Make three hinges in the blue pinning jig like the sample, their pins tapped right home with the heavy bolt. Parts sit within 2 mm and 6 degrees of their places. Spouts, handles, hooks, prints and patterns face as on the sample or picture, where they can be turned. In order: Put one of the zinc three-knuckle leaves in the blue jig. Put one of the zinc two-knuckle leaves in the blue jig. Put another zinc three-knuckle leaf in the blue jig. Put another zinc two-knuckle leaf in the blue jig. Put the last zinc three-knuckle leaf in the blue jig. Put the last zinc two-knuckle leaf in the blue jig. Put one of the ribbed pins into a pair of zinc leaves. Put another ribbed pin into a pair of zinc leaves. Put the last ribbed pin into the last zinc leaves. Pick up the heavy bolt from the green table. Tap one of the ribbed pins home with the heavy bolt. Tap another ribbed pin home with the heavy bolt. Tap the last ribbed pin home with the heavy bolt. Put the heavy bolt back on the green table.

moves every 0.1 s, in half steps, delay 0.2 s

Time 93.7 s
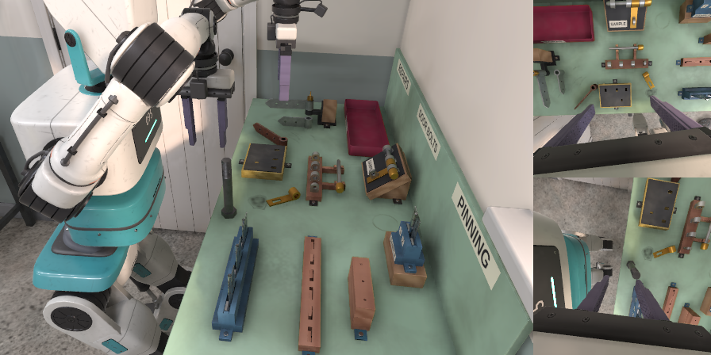C536 R467621452500600500599500487060e462547378 L513607503500600500498500400128e462565553

hold
hold
hold
hold
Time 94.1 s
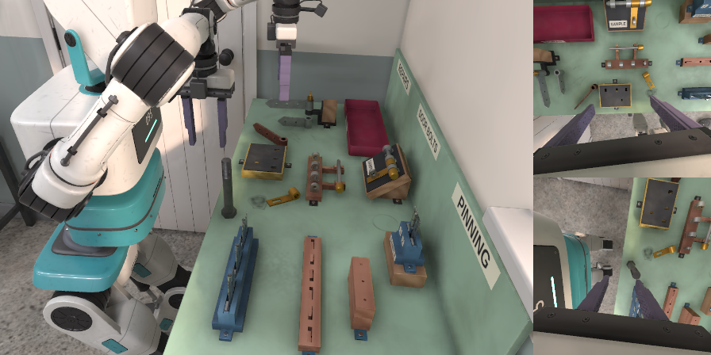C536 R467621452500600500599500487060e462547378 L513607503500600500498500400128e462565553

done
